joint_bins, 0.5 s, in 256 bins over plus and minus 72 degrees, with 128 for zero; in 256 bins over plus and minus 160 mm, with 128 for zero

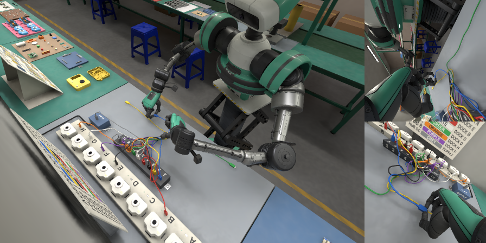R joints 16 49 -30 125 36 -67 32, 431 -151 30, -5 10 -99, 96 29 -2, 1, tips 18 36 106, 19 59 108, 6 45 63, -10 41 57, -22 41 52. L joints 53 40 -43 93 113 -82 -127, 476 60 165, 36 -65 -67, 87 50 -2, 14, tips 17 -27 107, 17 -67 108, 6 -44 74, -10 -40 66, -21 -39 59. Torso joints 273. Base. Camera 721 516 796, -39 -55 -74, -85 52 6

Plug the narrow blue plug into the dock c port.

137 112 132 110 179 133 109 0 128 128 128 128 128 128 128 128 128 127 128 128 128 129 127 129 125 123 139 124 137 140 36 128 128 128 128 128 128 128 128 128 128 128 128 128 128 128 128 128 128 128
